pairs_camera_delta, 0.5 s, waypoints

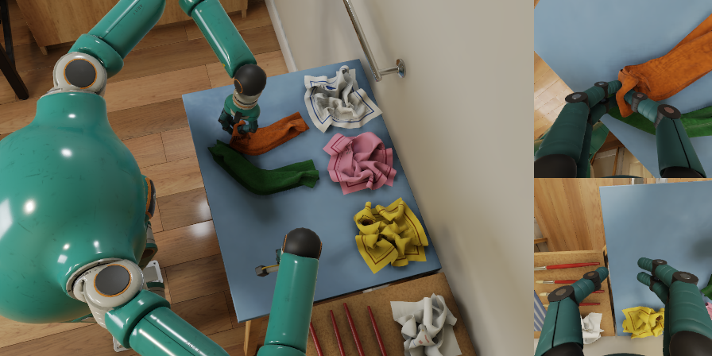R 52 223 1328, -6 41 91, -27 -89 38, 40, tips 0 -29 145, 12 28 147, -12 28 147. L -79 -129 1554, -18 39 90, 92 39 1, 0, tips 0 8 144, 12 -9 146, -12 -9 146. Base. Camera 2180, 5 -41 -91

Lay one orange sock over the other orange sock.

R: position x=+0 y=+0 z=+0 grip=+1 thumb thumb_x=+0 thumb_y=-1 thumb_z=+0 index index_x=+0 index_y=+1 index_z=+0 middle middle_x=+0 middle_y=+0 middle_z=+0 | L: position x=-23 y=-3 z=+16 rotation rx=-3.8 ry=+13.9 rz=+1.1 grip=+1 thumb thumb_x=+0 thumb_y=-7 thumb_z=-3 index index_x=+0 index_y=+6 index_z=-2 middle middle_x=+0 middle_y=+7 middle_z=-3 | base forward=+0 left=+0 turn_left=+0.0
